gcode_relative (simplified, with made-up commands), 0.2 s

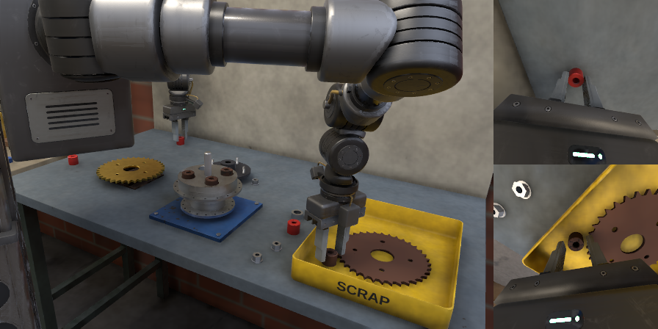R 466 -301 33, 0 0 -100, 100 3 0, 40. L 463 527 28, 0 0 -100, -96 -28 0, 27. Base. Camera -16 -802 471, 46 81 -36, 87 -49 3

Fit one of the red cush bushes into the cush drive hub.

T1 G91 G1 X0.1 Y-0.1 Z5.9 A0.0 B0.1 C0.5 S40.3
T2 G91 G1 X0.1 Y-0.1 Z8.6 A0.0 B0.0 C0.0 S0.4
